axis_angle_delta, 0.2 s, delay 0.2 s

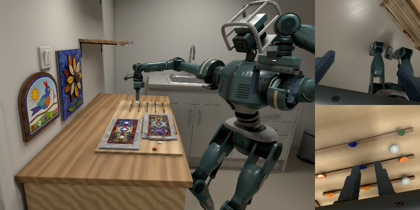R 333 -597 68, 0 1 -100, -53 -85 -1, 25. L 329 292 307, 0 0 -100, 0 -100 0, 110. Base. Camera 995 629 449, -54 -79 -29, -84 55 5

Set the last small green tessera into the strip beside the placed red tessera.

right position: -0.3 -7.2 -0.9; rotation: 0.05 -0.15 0.99 0.5
left position: 0.0 0.0 0.0
